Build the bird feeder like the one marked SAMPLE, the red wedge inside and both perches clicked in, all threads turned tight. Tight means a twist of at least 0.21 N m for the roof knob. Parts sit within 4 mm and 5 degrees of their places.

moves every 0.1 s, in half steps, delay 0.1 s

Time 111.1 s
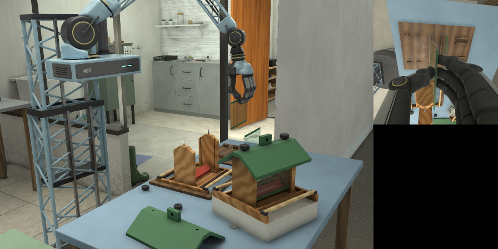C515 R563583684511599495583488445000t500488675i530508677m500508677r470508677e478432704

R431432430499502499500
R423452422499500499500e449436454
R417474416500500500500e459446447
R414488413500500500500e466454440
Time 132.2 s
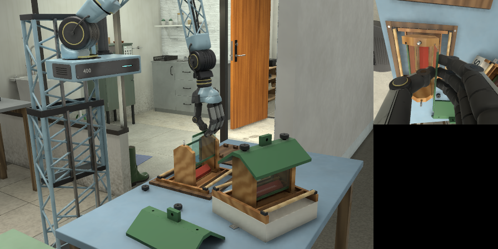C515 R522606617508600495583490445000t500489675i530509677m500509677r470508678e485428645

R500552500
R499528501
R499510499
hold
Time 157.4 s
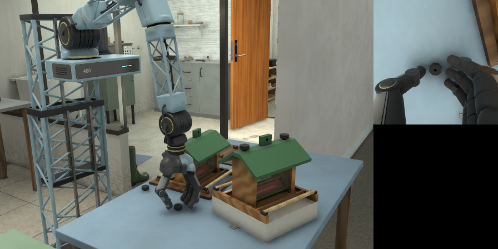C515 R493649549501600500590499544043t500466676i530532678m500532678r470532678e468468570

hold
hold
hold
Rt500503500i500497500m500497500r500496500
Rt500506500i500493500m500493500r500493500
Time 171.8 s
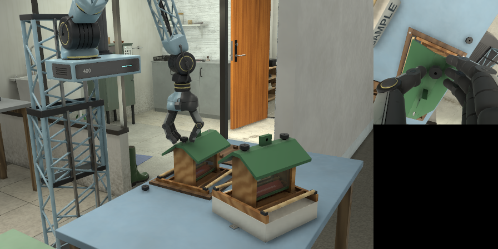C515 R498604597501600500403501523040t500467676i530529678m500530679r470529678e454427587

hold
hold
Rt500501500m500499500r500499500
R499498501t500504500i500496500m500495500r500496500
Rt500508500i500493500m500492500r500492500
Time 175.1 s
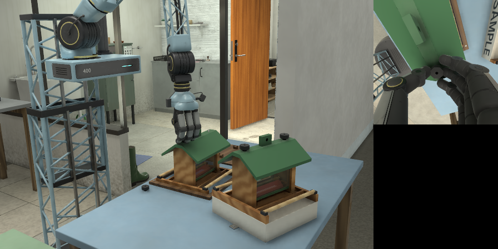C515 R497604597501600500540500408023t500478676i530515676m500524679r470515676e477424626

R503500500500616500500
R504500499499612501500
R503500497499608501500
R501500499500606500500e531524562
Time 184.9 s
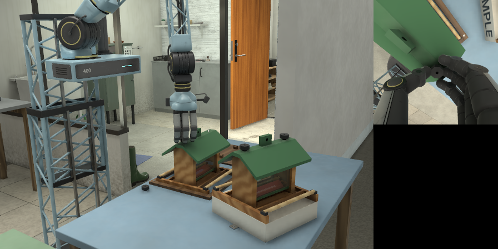C515 R498604598500600500507500400022t500479676i530514676m500525679r470513676e479425631

R503500497500612500500i500502500
R501502499500608500500
R501502499500604500500t500509497m500486496
R501500499500598500500t500510497i500499500r500499500
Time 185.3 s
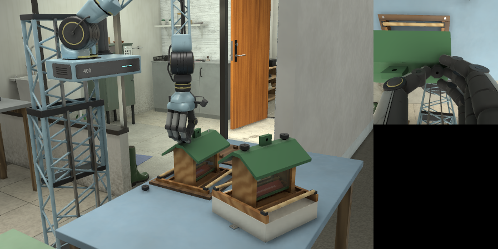C515 R498605597501600500435500424023t500479675i530515676m500525679r470515676e485429642

R501500499500596500500t500511496m500485496e524526552
R501502499500596500500
R499502499500596500500t500510496
R499502499500596500500t500508497m500488496
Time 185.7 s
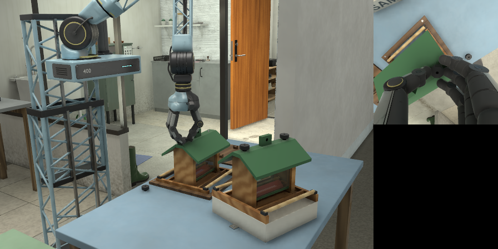C515 R498605597500600500401500490022t500479675i530514676m500525679r470514676e490434654

R499502499500594500500i500501500r500501500e517522537
R499500499500594500500m500486496
R497500500500592500500
R497502500500592500500e513520530
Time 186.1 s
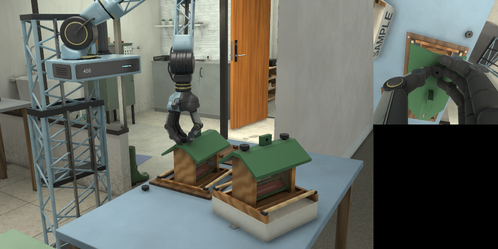C515 R498605597500600500411500545023t500479676i530515676m500525679r470514676e493438659

R497502500500590500500t500510497i500499500r500499500
R499500501500564500500m500486496
R499500501500530500500t500511496
Rt500511496
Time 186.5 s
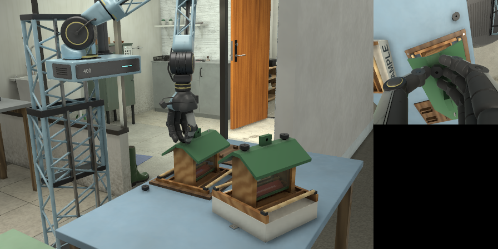C515 R498605596500600500445500584023t500478676i530515676m500524679r470514676e495441664

Rt500510496m500487496
Rt500509497i500501500r500501500
Rt500506498m500492498
R497502503t500501500i500500501m500499500r500500501
Rt500499500i500501500m500501500r500501500
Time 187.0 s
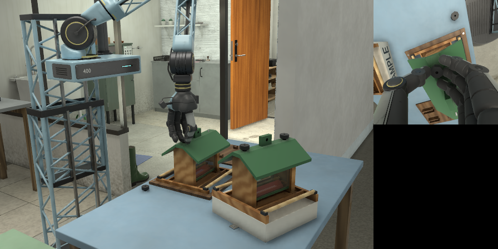C515 R497605596500600500446500584023t500478676i530515676m500524679r470514676e495441664

R496502504
Rt500500499m500501500
R499500504t500500499i500502500m500502500r500502500
R499500504500486500500t500497499i500504500m500505500r500504500
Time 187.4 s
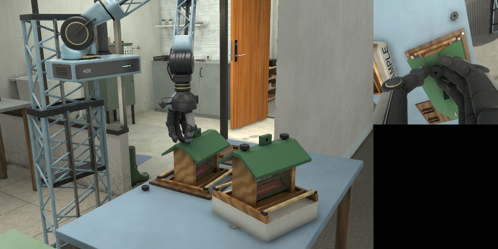C515 R497605597500600500446500584027t500475676i530516676m500525679r470515676e495441664

R499500501500454500500t500493499i500510501m500507499r500511501e497494491
R497500500500424500500t500492500i500511502r500512502
R500500497500408500500t500493500i500509502m500502500r500510502
R500500497500406500500t500498500i500506501m500499500
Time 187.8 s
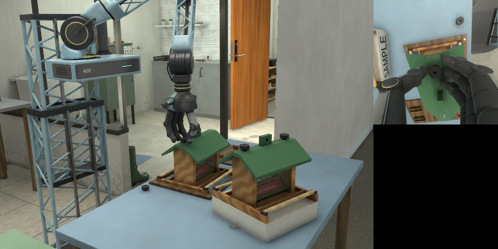C515 R497605597500600500420500560040t500468676i530525677m500532678r470525677e493438661

R500500500500408500500r500503500e489484472
R500498500500408500500t500502500
R499498499500408500500r500501500
R500500497500408500500
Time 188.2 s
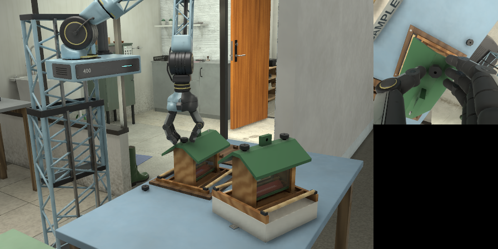C515 R497605597500600500400500507040t500467676i530529678m500531678r470529678e492436656

R500500497500406500500
R500498500500404500500m500499500e483482463
R500500500500402500500
R500500500500402500500
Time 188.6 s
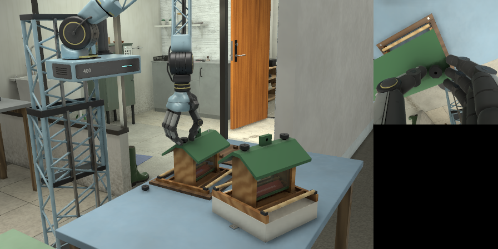C515 R497605597500600500417500445039t500468676i530530678m500530678r470530678e488431648

R501500499500398500500
R499500499500394500500
R500500500500390500500
R500498500501386501500
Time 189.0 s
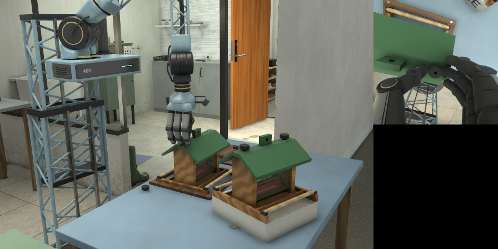C515 R497605597501600499473500404038t500468676i530530678m500530678r470530678e483428638

R500500500501382501500
R501500501500382500500
R500500500500382500500
R500498500500380500500
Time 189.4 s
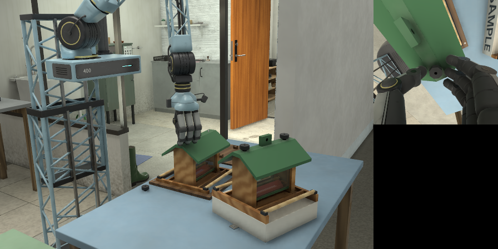C515 R498605597501600499560499420038t500468676i530530678m500530678r470530678e477424625

R500500500500380500500
R500500500500382500500
R499500501501382501500
R500500503501382501500
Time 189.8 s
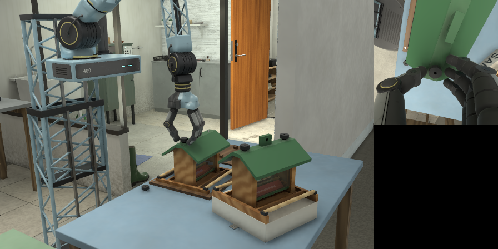C515 R498605597501600499598499480038t500468676i530530678m500530678r470530678e473424619

R501500501500380500500e485500473
R500500500500380500500
R499500501500380500500
R499500501500382500500
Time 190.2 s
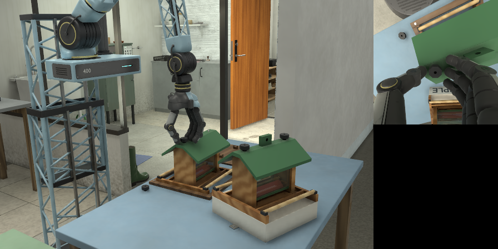C515 R498605597501600500573499568038t500468676i530529678m500530678r470530678e469423611

R499500499500382500500
R497500500500382500500
R499500501500380500500
R499500501500380500500
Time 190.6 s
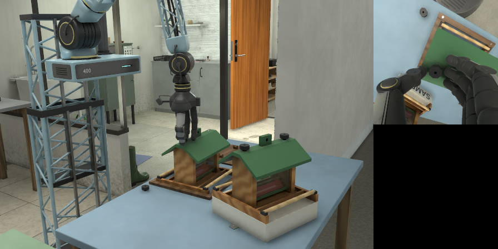C515 R498604597501600500510500600038t500468676i530529678m500530678r470529678e466423606

R499500499500402500500e485502473
R500500497500446500500
hold
hold
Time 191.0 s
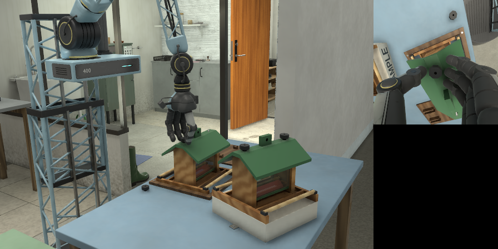C515 R498604597501600500447501585038t500468676i530529678m500530678r470529678e463424601

hold
hold
hold
R499498501500498500500t500503500i500497500m500497500r500497500
R499496501500496500500t500506500i500494500m500493500r500494500
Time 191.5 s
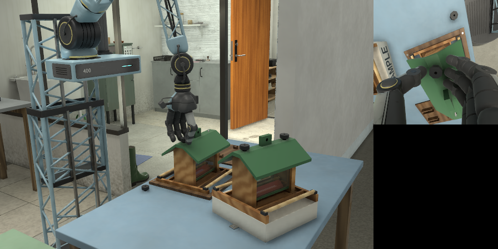C515 R498604597501600500447501585038t500468676i530529678m500530678r470529678e463424601

R499498501t500509500i500491500m500490500r500491500
Rt500504500i500496500m500495500r500495500
R501502499t500499500i500495500m500495500r500495500
R503502497t500505499i500498500m500497499
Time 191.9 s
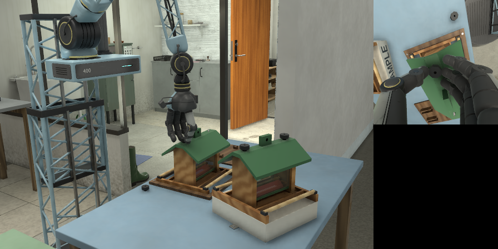C515 R498604597501600500445501584025t500474676i530522678m500522678r470522678e463424601

Rt500518493i500492497m500490496r500492497
R501500496500508500500t500529488i500487495m500484494r500487495
R500500497500546500500t500528487i500487495m500481493r500487495
R499500499500590500500t500525489m500478493
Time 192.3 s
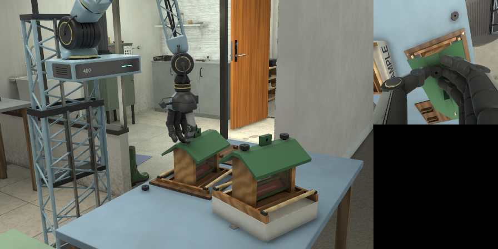C515 R499604597501600500447501585022t500479674i530515675m500524678r470514676e463424600

R497500503500616500500t500521491i500497499r500497499
R499500501499622499500t500517493i500501501m500480495r500501501
R499500501499622499500t500514495i500503502m500481495r500503502
R499500501497622500500t500511496i500504502m500483496r500504502
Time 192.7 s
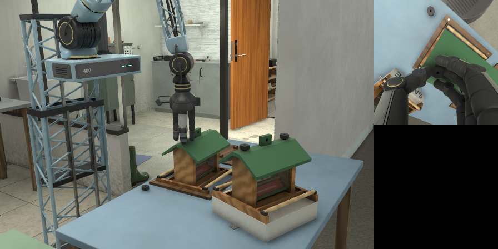C515 R498604596502600501524499597022t500481674i530508673m500526679r470507673e466423607

R499500501499622501500t500509497i500504502m500484496r500504502
R500500503499622501500t500508497i500504501m500485496r500504501
R500500503500622500500t500507497i500504501m500487496r500504501
R500500503500622500500t500505498i500503501m500487497
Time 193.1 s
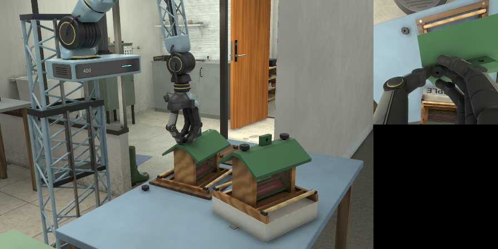C515 R497604597501600500583499556022t500480675i530512675m500525679r470511675e469423612

R500500500500622500500i500502501m500486496r500502501e524502544
R500500500499620501500t500508497m500485496
R501502501499622501500t500509497i500499500
R501502501500622500500m500485496r500499500
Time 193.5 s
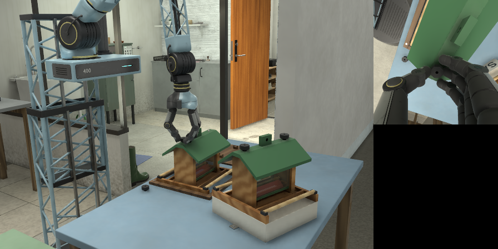C515 R497604597501600500597499475023t500478675i530515676m500524679r470514676e474423620

R500500500500620500500
R500502500500620500500
R503502500500620500500
R503502500500620500500t500508497i500501500m500488497r500501500
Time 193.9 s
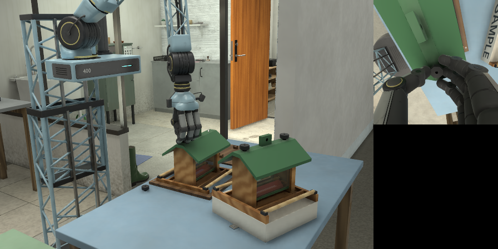C515 R497605598501600500545500411022t500478676i530514676m500524679r470513676e478425629

R501502499500614500500m500489497
R501502499500608500500
R501502499500604500500m500487496e531524562
R501502499500602500500t500509497
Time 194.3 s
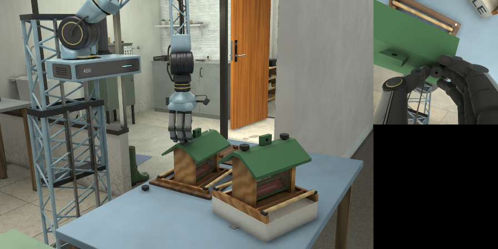C515 R498605598501600500467500406023t500477676i530514676m500523679r470514676e484428639

R501502499500586500500t500510497i500499500r500499500
R501502499500550500500
Rm500486496
Rm500488497
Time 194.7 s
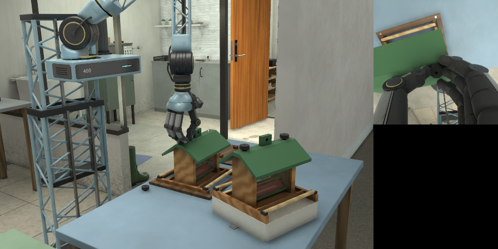C515 R498605598501600500421500439023t500478676i530514676m500523679r470514676e488431648

hold
Rm500486496
R501502499501502501500t500519492i500495498m500481493r500495498
R501502499501506501500t500529486i500490496m500475491r500490496
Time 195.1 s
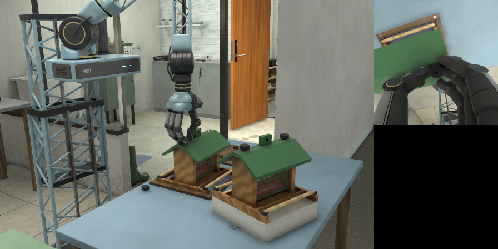C515 R498605598500600499420500439023t500478676i530514676m500524679r470513676e488431649

R503502500500508500500t500530485i500490496m500474490r500490495
R501502501500508500500i500493497m500472489r500492497
R500502500501510499500t500527487i500496499m500470489
R500500500501512499500m500469489
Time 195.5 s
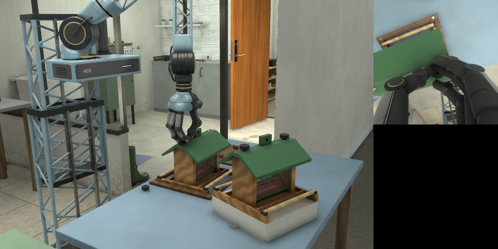C515 R498605598500600499417499444021t500482675i530504672m500526679r470503672e489432651

R501500501501516499500m500467488
R501500501501520499500
R503500500501522499500
R503502500501524499500
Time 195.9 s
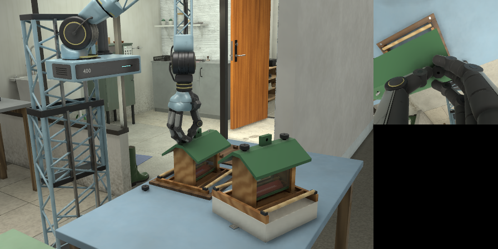C515 R499605598499600499412499453021t500483675i530502672m500527679r470501672e490433653

R504500499501530499500
R504500499501536496500i500499500m500469489e506508509
R504500499501538496500m500466488
R504502499500538497500
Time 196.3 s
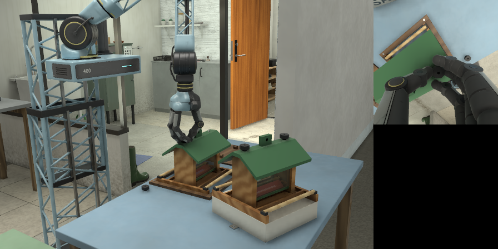C515 R499605598499600499404499471021t500483675i530502672m500527680r470501672e491435656

R503502497501540499500
R501502496501540499500t500525488m500469489r500499500
R501502496501540496500m500466488
R500502497500540497500
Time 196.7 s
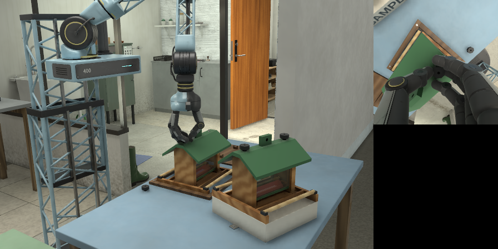C515 R499605597498600500400498500021t500483675i530501672m500528680r470501672e493437659

R500502497500540497500
R501502496500540497500m500464487
R500502494500540497500m500465487e506508503
R499502496500540497500t500524488m500463486
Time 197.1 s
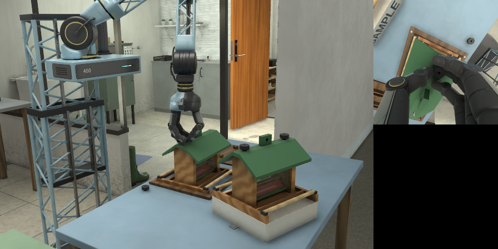C515 R499605597499600500404499526021t500484675i530501672m500528680r470500672e494439661

R500502497500528497500
hold
hold
hold
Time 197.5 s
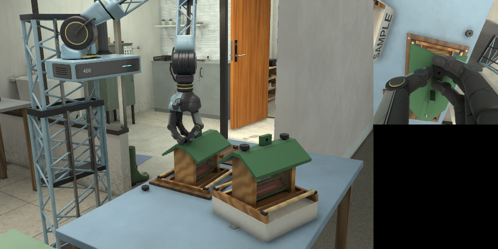C515 R499605596499600500409499541021t500484675i530501672m500528680r470500672e494440662

R500502497499516499500
R499500496499532499500
R499500496499542499500e504508510
R499502496500540497500
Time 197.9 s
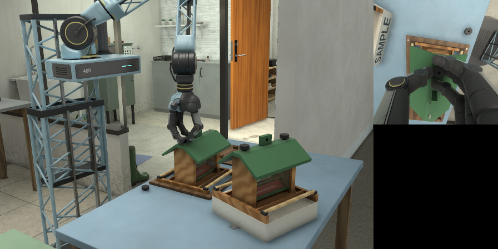C515 R499605596499600500415499553021t500484675i530501672m500528680r470500672e495441663

R500502497500526497500
hold
hold
R499502501t500518492m500475492
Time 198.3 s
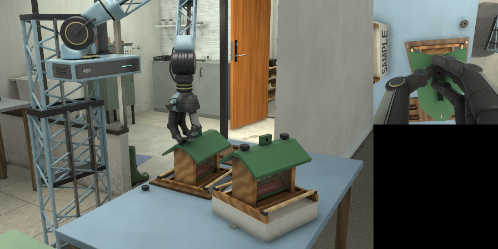C515 R499605596499600501424499565021t500484675i530501672m500528680r470500672e495441663

Rt500506498m500490498
R497502503t500499500m500500501
R496502504i500501500m500501500r500501500
R493502504t500500499i500502500r500502500
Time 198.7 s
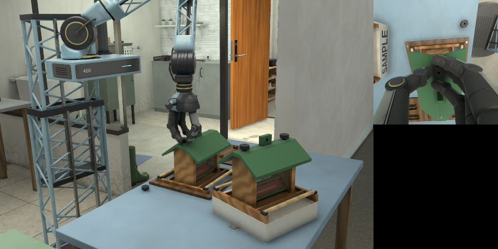C515 R499605596500600500424499565025t500482675i530501672m500530681r470500672e495441663

R493500504t500500499m500501499
R493500504t500499499i500504500m500503499r500504500
R493502504t500494500i500512503m500505499r500512503
R493502504t500489500i500520505m500505499r500521505
